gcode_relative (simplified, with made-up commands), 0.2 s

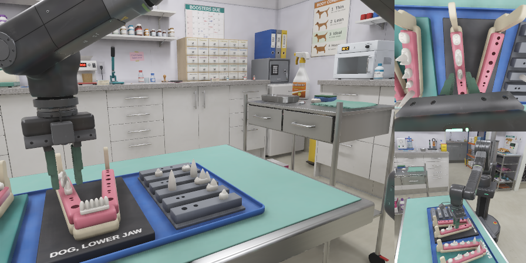R 747 -30 84, 0 0 -100, -72 -69 0, 28. Base. Camera 422 377 269, 18 -96 -21, -98 -18 -2

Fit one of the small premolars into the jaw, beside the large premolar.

G91 G1 X-8.1 Y-12.3 Z26.1 A0.0 B-0.2 C-6.8 S27.9
